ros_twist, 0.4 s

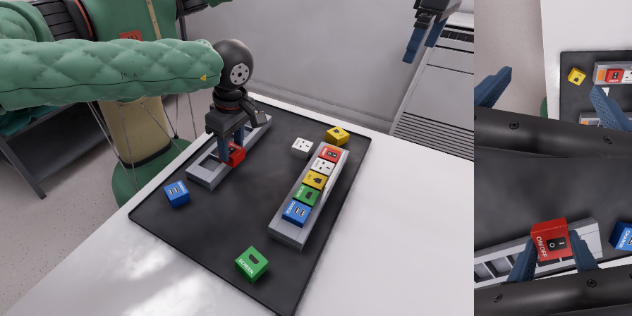R 677 -98 94, 0 0 -100, 16 -99 0, 44. L 868 314 268, 0 0 -100, 0 -100 0, 110. Camera 1040 -421 538, -52 49 -70, 69 72 -1

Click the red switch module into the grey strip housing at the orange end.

right_twist: {linear: {x: -0.095, y: 0.171, z: 0.001}, angular: {x: 0.01, y: 0.00, z: 1.71}}
right_gripper: {position: 0.034}
left_twist: {linear: {x: -0.001, y: 0.003, z: 0.001}, angular: {x: 0.00, y: 0.00, z: 0.00}}
left_gripper: {position: 0.110}
